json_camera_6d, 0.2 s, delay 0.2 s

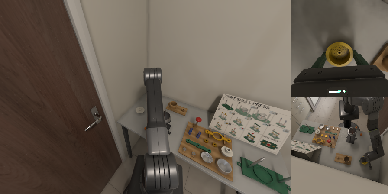R 92 50 1097, 0 77 63, 100 4 -5, 84. Base. Camera 760, 0 -77 -63
{"arm": {"position": [0.092, 0.050, 1.097], "rotation": [0.067, -0.634, 0.771, 0.998, 0.039, -0.055], "gripper": 0.084}, "base": [0.000, 0.000, 0.000]}

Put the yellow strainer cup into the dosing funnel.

{"arm": {"position": [0.092, 0.015, 1.066], "rotation": [0.067, -0.634, 0.770, 0.998, 0.040, -0.055], "gripper": 0.072}, "base": [0.000, 0.000, 0.000]}
